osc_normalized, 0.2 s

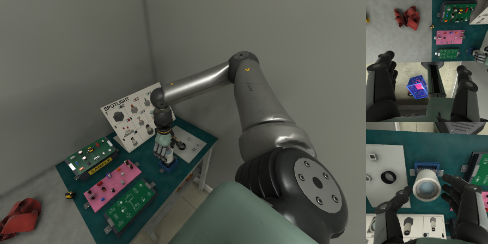R 475 -295 117, -1 1 -100, -22 98 1, 64, tips 0 -42 145, 23 40 147, 0 40 147, -23 39 147. L 564 176 503, 0 0 -100, 0 -100 0, 126, tips 0 76 145, 23 -74 147, 0 -74 147, -23 -74 147. Base. Head -44 41. Camera 116 -60 679, 54 -53 -65, -69 -72 0

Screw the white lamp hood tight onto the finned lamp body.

[0.002, -0.001, -0.001, 0.006, -0.002, 0.671, -0.01, 0.000, 0.000, 0.000, 0.000, 0.000, 0.000, 0.000, 0.000, 0.000, 0.000, 0.000, 0.000, 0.000, 0.000, 0.000, 0.000, 0.000, 0.000, -1.00, 0.000, 0.000, 0.000, 0.000, 0.000, 0.000, 0.000, 0.000, 0.000, 0.000, 0.000, 0.000, 0.000, 0.000, 0.000, 0.000, 0.000]
